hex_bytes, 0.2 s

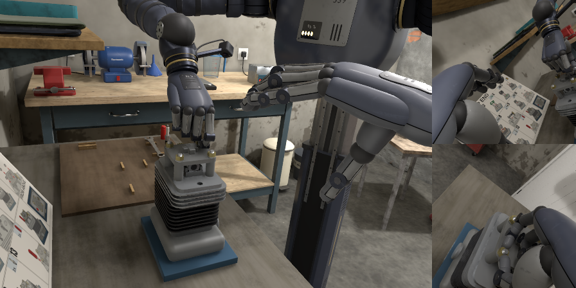R -20 233 578, 0 100 1, 39 1 -92, 1, tips 17 37 105, 19 61 108, 7 45 62, -10 43 56, -22 41 51. L 92 120 320, -51 76 39, 60 65 -47, 96, tips 15 12 123, 21 -106 124, 4 -107 125, -13 -107 121, -28 -103 103. Base. Camera 1286, 3 36 93, 100 -7 0

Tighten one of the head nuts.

7FB8017FE7FB7FB86CFFF800800800800800800800800800800800800800800800800800800800800800000800800800800800800800800800800800800800800800800800800
